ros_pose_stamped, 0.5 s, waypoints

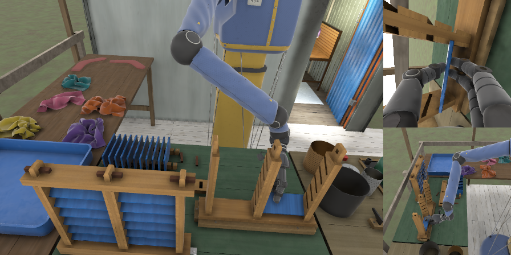R 880 10 897, 82 -13 -55, -56 -9 -82, 2, tips 0 -12 176, 15 14 178, -15 11 177. Base. Camera 1442 -305 1613, -81 -2 -59, -5 100 4
pose: {position: {x: 0.8804, y: 0.0097, z: 0.8966}, orientation: {x: -0.629, y: 0.616, z: -0.386, w: 0.273}}
gripper: {position: 0.0021}
thumb: {thumb_x: 0.0000, thumb_y: -0.0124, thumb_z: 0.1759}
index: {index_x: 0.0152, index_y: 0.0137, index_z: 0.1779}
middle: {middle_x: -0.0152, middle_y: 0.0108, middle_z: 0.1769}
base: {forward: 0.0000, left: 0.0000, turn_left: 0.000}

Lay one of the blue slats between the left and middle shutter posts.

pose: {position: {x: 0.8809, y: 0.0090, z: 0.8965}, orientation: {x: -0.630, y: 0.617, z: -0.384, w: 0.274}}
gripper: {position: 0.0086}
thumb: {thumb_x: 0.0000, thumb_y: -0.0166, thumb_z: 0.1761}
index: {index_x: 0.0152, index_y: 0.0175, index_z: 0.1781}
middle: {middle_x: -0.0152, middle_y: 0.0147, middle_z: 0.1772}
